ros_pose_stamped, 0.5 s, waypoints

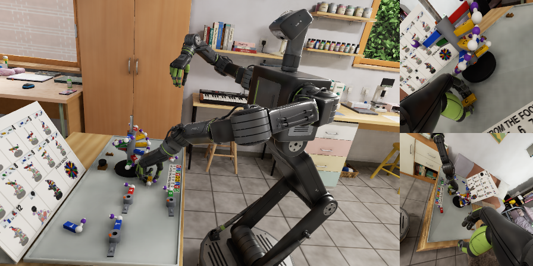R 359 -334 307, 0 0 -100, 71 70 0, 32, tips 15 23 124, 24 70 126, 6 70 125, -10 40 66, -21 39 60. L 541 26 21, 0 -1 -100, -95 31 0, 20, tips 15 -29 124, 24 -64 126, 6 -64 126, -10 -40 66, -21 -39 60. Base. Camera 667 835 547, -32 -87 -37, -95 30 11
right_pose: {position: {x: 0.3589, y: -0.3343, z: 0.3073}, orientation: {x: -0.385, y: -0.923, z: 0.002, w: 0.001}}
right_gripper: {position: 0.0316}
right_thumb: {thumb_x: 0.0146, thumb_y: 0.0235, thumb_z: 0.1241}
right_index: {index_x: 0.0239, index_y: 0.0699, index_z: 0.1256}
right_middle: {middle_x: 0.0061, middle_y: 0.0702, middle_z: 0.1250}
right_ring: {ring_x: -0.0095, ring_y: 0.0402, ring_z: 0.0658}
right_little: {little_x: -0.0214, little_y: 0.0391, little_z: 0.0596}
left_pose: {position: {x: 0.5414, y: 0.0260, z: 0.0209}, orientation: {x: 0.587, y: -0.810, z: 0.002, w: 0.001}}
left_gripper: {position: 0.0199}
left_thumb: {thumb_x: 0.0151, thumb_y: -0.0291, thumb_z: 0.1245}
left_index: {index_x: 0.0237, index_y: -0.0640, index_z: 0.1259}
left_middle: {middle_x: 0.0063, middle_y: -0.0639, middle_z: 0.1256}
left_ring: {ring_x: -0.0097, ring_y: -0.0403, ring_z: 0.0661}
left_little: {little_x: -0.0213, little_y: -0.0393, little_z: 0.0597}
base: {forward: 0.0000, left: 0.0000, turn_left: 0.000}

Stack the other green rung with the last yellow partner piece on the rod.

right_pose: {position: {x: 0.3589, y: -0.3340, z: 0.3075}, orientation: {x: -0.385, y: -0.923, z: 0.002, w: 0.001}}
right_gripper: {position: 0.0319}
right_thumb: {thumb_x: 0.0146, thumb_y: 0.0234, thumb_z: 0.1241}
right_index: {index_x: 0.0239, index_y: 0.0707, index_z: 0.1257}
right_ring: {ring_x: -0.0096, ring_y: 0.0403, ring_z: 0.0654}
right_little: {little_x: -0.0211, little_y: 0.0393, little_z: 0.0592}
left_pose: {position: {x: 0.5406, y: 0.0263, z: 0.0192}, orientation: {x: 0.587, y: -0.810, z: 0.001, w: 0.002}}
left_gripper: {position: 0.0000}
left_thumb: {thumb_x: 0.0151, thumb_y: -0.0377, thumb_z: 0.1228}
left_index: {index_x: 0.0232, index_y: -0.0552, index_z: 0.1248}
left_middle: {middle_x: 0.0064, middle_y: -0.0567, middle_z: 0.1242}
left_ring: {ring_x: -0.0097, ring_y: -0.0404, ring_z: 0.0656}
left_little: {little_x: -0.0210, little_y: -0.0386, little_z: 0.0593}
base: {forward: 0.0000, left: 0.0002, turn_left: 0.000}
